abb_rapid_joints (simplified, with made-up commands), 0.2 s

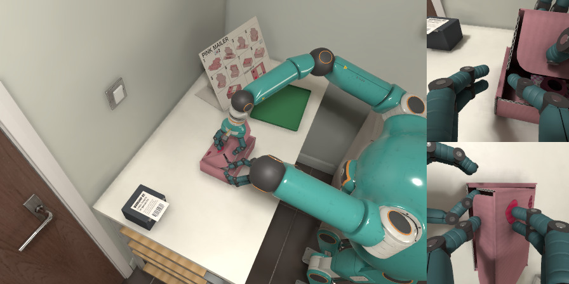R joints 130 32 -102 69 -63 66 -123, 585 40 952, 12 14 -98, 99 0 12, 41, tips 0 -31 145, 12 26 146, -12 27 147. L joints 127 35 -126 125 -155 92 57, 546 95 898, 92 11 -37, 12 -99 0, 25, tips 0 22 145, 12 -20 146, -12 -21 146. Torso joints 422. Base. Camera 321 694 1880, 28 -56 -78, -90 -45 0
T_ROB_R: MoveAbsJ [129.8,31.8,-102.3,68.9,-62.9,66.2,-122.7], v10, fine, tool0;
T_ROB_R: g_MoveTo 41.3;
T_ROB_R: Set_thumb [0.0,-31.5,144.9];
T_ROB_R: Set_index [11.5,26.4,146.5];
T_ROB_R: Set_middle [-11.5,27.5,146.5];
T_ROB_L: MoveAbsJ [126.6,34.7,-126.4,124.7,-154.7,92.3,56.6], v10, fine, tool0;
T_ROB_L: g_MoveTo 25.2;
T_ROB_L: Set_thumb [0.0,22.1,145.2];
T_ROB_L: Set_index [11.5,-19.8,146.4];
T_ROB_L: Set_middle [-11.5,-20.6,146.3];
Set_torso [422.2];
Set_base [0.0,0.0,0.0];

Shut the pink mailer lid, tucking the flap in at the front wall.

T_ROB_R: MoveAbsJ [130.1,31.9,-102.3,69.2,-63.0,66.2,-122.5], v10, fine, tool0;
T_ROB_R: g_MoveTo 25.8;
T_ROB_R: Set_thumb [0.0,-28.1,144.5];
T_ROB_R: Set_index [11.5,22.5,146.3];
T_ROB_R: Set_middle [-11.5,21.5,145.5];
T_ROB_L: MoveAbsJ [130.4,42.3,-127.5,129.4,-150.9,86.5,54.7], v200, fine, tool0;
T_ROB_L: g_MoveTo 25.7;
T_ROB_L: Set_thumb [0.0,21.7,145.4];
T_ROB_L: Set_index [11.5,-20.0,145.9];
T_ROB_L: Set_middle [-11.5,-21.3,146.1];
Set_torso [420.8];
